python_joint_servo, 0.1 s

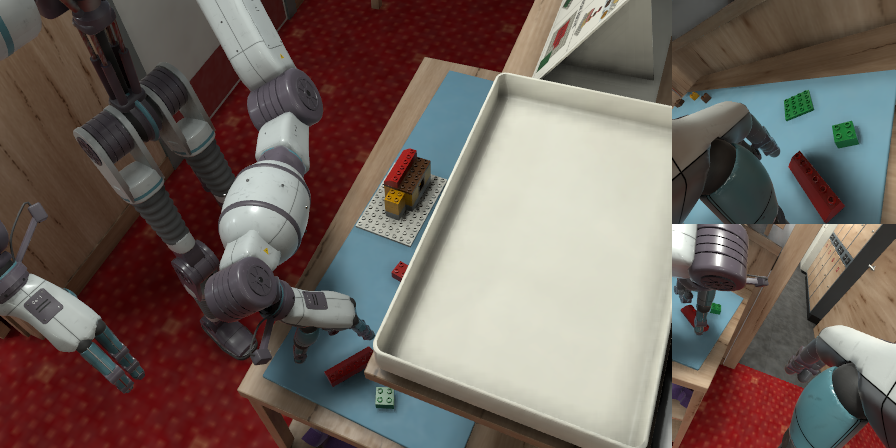R joints -32 66 30 136 49 -63 34, 428 -435 249, 1 0 -100, 100 1 1, 119, tips 21 -14 152, 30 130 154, 6 130 155. L joints 47 -7 -58 73 -6 -112 105, 647 -167 73, 0 -2 -100, -57 -82 1, 75, tips 21 7 153, 21 -122 155, 9 -54 93. Torso joints 568. Base. Camera 1047 -470 1096, -44 40 -80, 78 62 -12
right.servo_j([-0.564, 1.154, 0.530, 2.368, 0.862, -1.104, 0.596])
right.gripper.move(0.119)
right.move_thumb(0.021, -0.014, 0.152)
right.move_index(0.030, 0.130, 0.154)
right.move_middle(0.006, 0.130, 0.155)
left.servo_j([0.816, -0.126, -1.015, 1.270, -0.100, -1.951, 1.824])
left.gripper.move(0.075)
left.move_thumb(0.021, 0.007, 0.153)
left.move_index(0.021, -0.122, 0.155)
left.move_middle(0.009, -0.054, 0.093)
torso.move(0.568)
base.move(0.000, 0.000, 0.000)

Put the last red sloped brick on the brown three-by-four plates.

right.servo_j([-0.564, 1.155, 0.528, 2.367, 0.861, -1.102, 0.597])
right.move_thumb(0.021, -0.013, 0.152)
left.servo_j([0.885, -0.165, -1.064, 1.149, 0.011, -2.000, 2.001])
left.gripper.move(0.074)
left.move_thumb(0.021, 0.007, 0.154)
left.move_middle(0.009, -0.054, 0.092)
